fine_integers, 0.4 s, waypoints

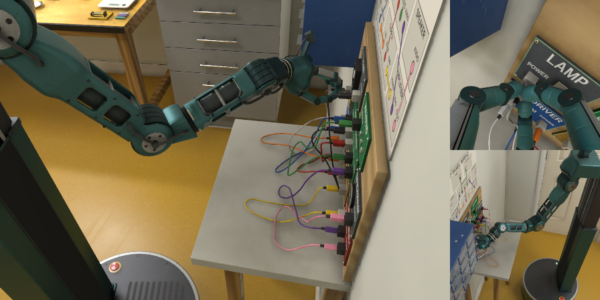R 671 269 171, 88 9 -46, 7 -100 -6, 4, tips 0 -12 151, 3 2 147, -12 7 151. Camera 446 -539 746, -6 72 -69, 100 3 -6
67111,26871,17130,-26068,-465,-15819,356,0,-1250,15131,348,201,14699,-1188,686,15147

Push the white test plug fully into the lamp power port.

68082,26642,17167,-26064,-407,-15857,0,0,-218,14596,-253,-199,14298,264,-266,14241
